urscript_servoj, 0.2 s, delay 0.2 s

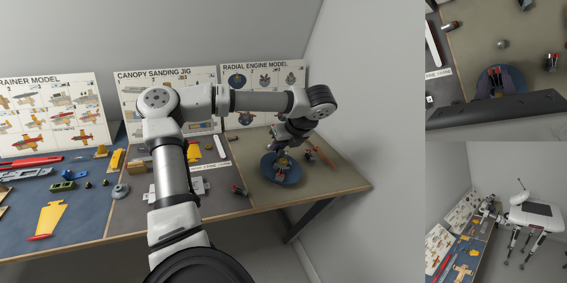R joints -11 109 83 113 88 93 -102, 603 -327 93, 31 -1 -95, 0 -100 1, 24. Torso joints 501. Base. Head -11 43. Camera 251 -16 496, 72 -15 -68, -20 -98 0
servoj([-0.2002, 1.8982, 1.4456, 1.9697, 1.5278, 1.6157, -1.7828])
rq_move(200)
set_torso([0.501])
set_base([0.000, 0.000, 0.0000])
set_head([-0.1996, 0.7494])

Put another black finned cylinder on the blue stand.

servoj([-0.1997, 1.8925, 1.4553, 1.9743, 1.5366, 1.6087, -1.7875])
rq_move(255)
